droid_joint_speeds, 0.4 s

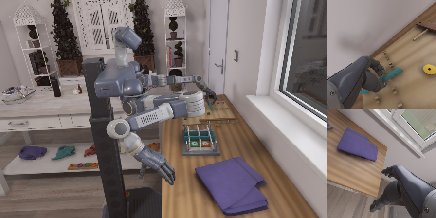R joints 45 101 89 111 -75 -115 -135, 140 -526 202, 0 0 -100, 96 -27 0, 96, tips 15 -12 123, 21 106 124, 4 106 125, -13 107 122, -28 104 102. L joints 45 75 -77 30 89 -50 -30, 677 459 56, 0 0 -100, -99 13 0, 16, tips 15 -31 124, 23 -62 125, 6 -62 125, -10 -40 66, -22 -39 59. Torso joints 533. Base. Camera 113 -1178 755, 10 91 -40, 99 -13 -5

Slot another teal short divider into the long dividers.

[0.00, 0.00, 0.00, 0.00, 0.00, 0.00, 0.00, 0.00, 0.000, 0.000, 0.000, 0.000, 0.000, 0.000, 0.000, 0.000, 0.000, 0.000, 0.000, 0.000, 0.000, 0.000, 0.000, -0.02, -0.05, 0.02, -0.06, 0.00, 0.04, -0.06, 0.83, 0.000, 0.000, 0.000, 0.000, 0.000, 0.000, 0.000, 0.000, 0.000, 0.000, 0.000, 0.000, 0.000, 0.000, 0.000, 0.000, 0.000, 0.000, 0.000]
